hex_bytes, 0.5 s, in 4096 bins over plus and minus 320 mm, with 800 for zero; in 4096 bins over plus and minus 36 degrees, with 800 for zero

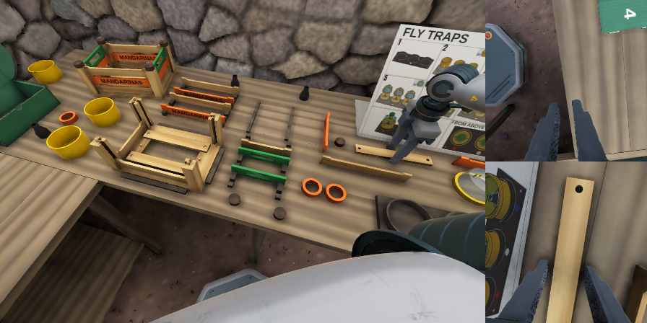R 497 545 423, 6 100 -2, -23 0 -97, 50. L -517 340 101, 0 100 0, -96 0 28, 18. Base. Head -18 54. Camera 559, 0 81 58, 100 0 0

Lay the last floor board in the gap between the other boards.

800800800801801800D27800800800800800800DBD800800800800800
